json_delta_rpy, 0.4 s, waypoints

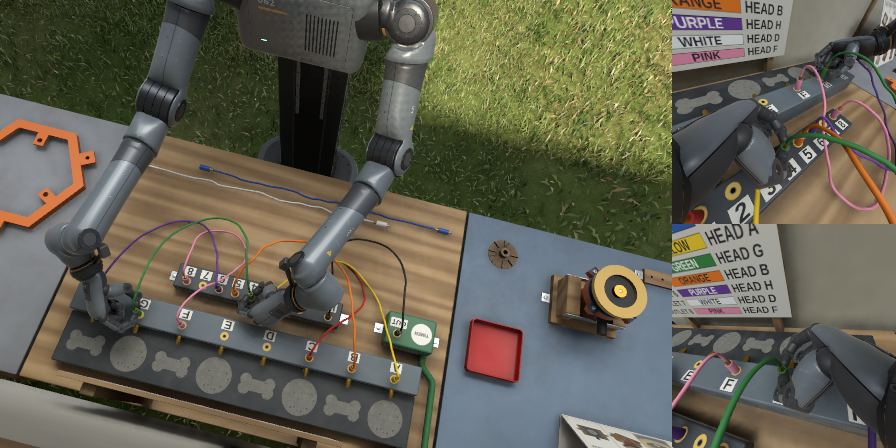R 725 -213 77, -7 70 -71, 99 -4 -14, 2, tips 18 32 108, 25 57 109, 6 45 63, -14 43 57. L 620 15 59, -40 -57 -72, -90 39 18, 1, tips 15 -33 107, 25 -56 110, 6 -45 63, -14 -43 56. Base. Camera 877 175 1236, -38 0 -92, -22 97 9

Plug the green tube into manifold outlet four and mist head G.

{"right": {"position": {"x": 1.1, "y": 0.3, "z": -5.1}, "rotation": {"roll": 0.2, "pitch": 0.2, "yaw": 0.1}, "grip": 0.00, "thumb": {"thumb_x": 1.8, "thumb_y": 10.2, "thumb_z": -4.2}, "index": {"index_x": -1.0, "index_y": -10.1, "index_z": -6.2}, "middle": {"middle_x": 0.0, "middle_y": 0.0, "middle_z": -0.1}, "ring": {"ring_x": -0.1, "ring_y": 0.0, "ring_z": 0.1}}, "left": {"position": {"x": 1.0, "y": 0.2, "z": -5.1}, "rotation": {"roll": -0.1, "pitch": 0.3, "yaw": 0.0}, "grip": 0.00, "thumb": {"thumb_x": 4.2, "thumb_y": -13.8, "thumb_z": -6.0}, "index": {"index_x": -1.0, "index_y": 14.0, "index_z": -9.1}, "middle": {"middle_x": 0.0, "middle_y": 0.0, "middle_z": -0.1}, "ring": {"ring_x": 0.2, "ring_y": -0.1, "ring_z": 0.0}}}
